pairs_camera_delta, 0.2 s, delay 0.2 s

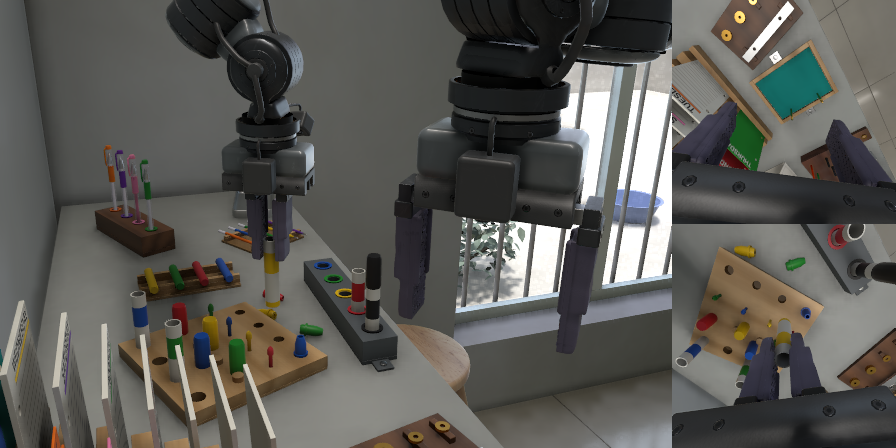R -77 27 768, -1 94 34, 98 8 -18, 17. L 101 58 436, -1 94 34, 90 15 -40, 94. Base. Camera 442, 1 -94 -34

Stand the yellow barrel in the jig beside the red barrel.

R: position x=+61 y=-13 z=+84 rotation rx=+0.0 ry=+0.0 rz=-0.1 grip=-8 | L: position x=+0 y=+0 z=+0 rotation rx=-0.1 ry=+0.0 rz=+0.0 | base forward=+0 left=+0 turn_left=+0.0
